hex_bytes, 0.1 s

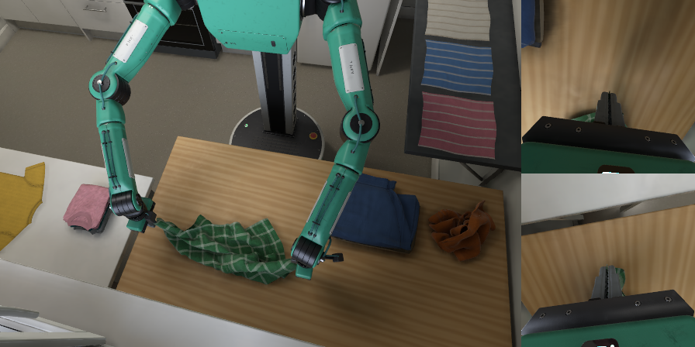R -503 1125 359, 0 100 -1, 23 1 97, 2. L 42 1132 201, 0 100 -1, -24 -1 -97, 2. Base. Camera 1984, -9 90 43, 100 9 0

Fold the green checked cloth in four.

800800800800800800FFF7FF7FC7FA800800800A6E800800800
